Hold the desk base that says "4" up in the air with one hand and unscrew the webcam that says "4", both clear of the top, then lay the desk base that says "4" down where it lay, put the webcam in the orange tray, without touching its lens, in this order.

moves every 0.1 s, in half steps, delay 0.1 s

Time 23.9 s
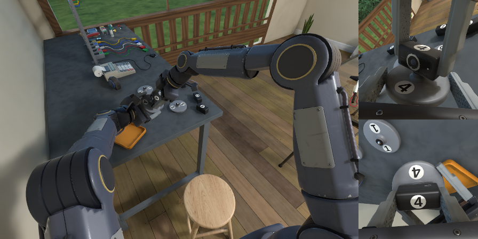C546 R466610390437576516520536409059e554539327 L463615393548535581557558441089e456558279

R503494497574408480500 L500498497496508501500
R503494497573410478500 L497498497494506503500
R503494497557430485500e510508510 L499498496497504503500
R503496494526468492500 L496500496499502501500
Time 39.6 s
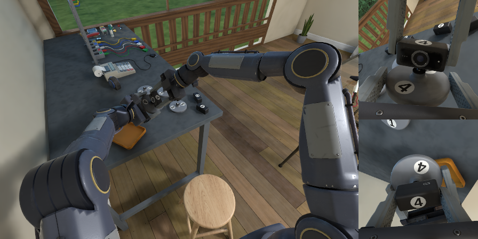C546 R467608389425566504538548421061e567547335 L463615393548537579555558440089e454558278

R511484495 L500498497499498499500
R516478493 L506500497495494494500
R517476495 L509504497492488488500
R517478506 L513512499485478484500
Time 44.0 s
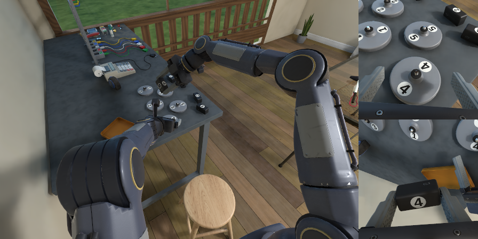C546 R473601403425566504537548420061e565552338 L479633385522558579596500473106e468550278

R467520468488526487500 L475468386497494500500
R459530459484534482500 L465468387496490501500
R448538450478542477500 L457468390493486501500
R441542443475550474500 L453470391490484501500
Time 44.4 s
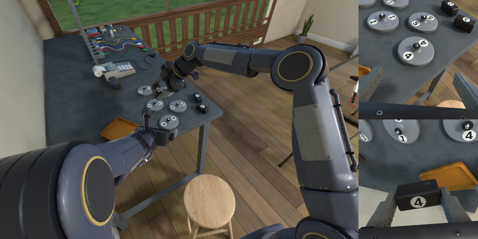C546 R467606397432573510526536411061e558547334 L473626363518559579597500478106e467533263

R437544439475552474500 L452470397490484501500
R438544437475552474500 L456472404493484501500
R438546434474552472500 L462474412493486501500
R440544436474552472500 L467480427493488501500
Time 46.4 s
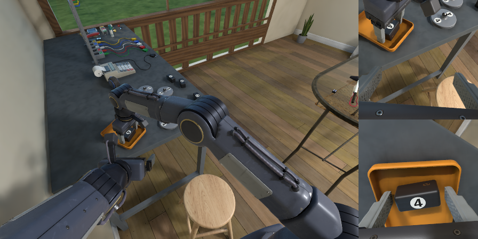C546 R436641370482598510455500411076e508566318 L457616327503567574600500497106e463517232

R510444493504500504500
R515438489505500509500
R517440486512500516500e538414473
R520450484518500522500
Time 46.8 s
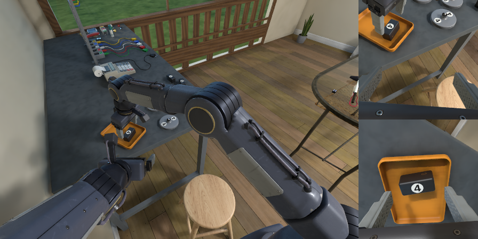C546 R438629369477596513454501411076e512556316 L457616327503567574600500497106e463517232

R522454482518500522500
R520462484515500519500
R515470489512500516500
R512476492509500513500
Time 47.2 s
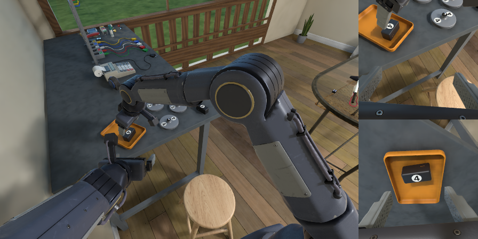C546 R442621365462589525454505411076e522538309 L457616327503567574600500497106e463517233

R507486493 L501498499
hold
hold
hold
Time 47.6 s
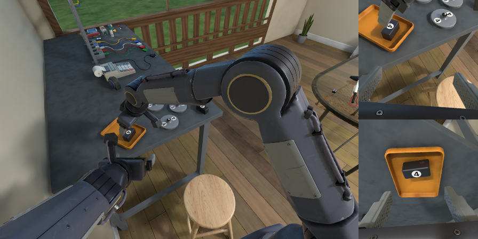C546 R443618365459587528454506412076e526534307 L457615327503567574600500497106e463517233

hold
hold
R503498500
L504500499
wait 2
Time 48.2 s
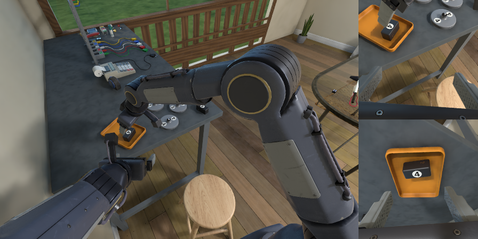C546 R443618365459587528454506412076e526534307 L457616327503567574600500497106e463517233

R501500499
hold
L501498499
hold
hold
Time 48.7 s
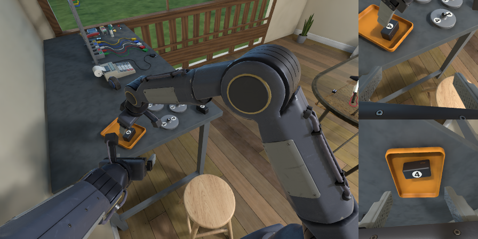C546 R443618365459587528454506412076e526534307 L457615327503567574600500497106e463517233

hold
hold
hold
hold
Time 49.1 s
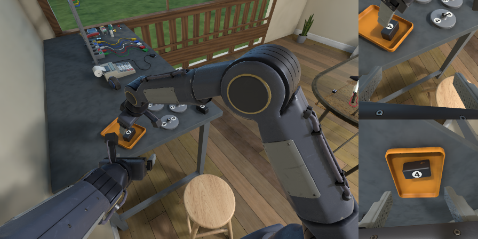C546 R443618365459587528454506412076e526534307 L457615327503567574600500497106e463517233

hold
hold
hold
hold
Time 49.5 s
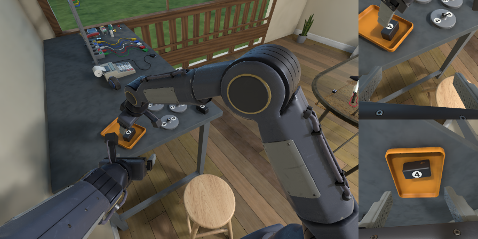C546 R443618365459587528454506412076e526534307 L457615327503567574600500497106e463517233

done
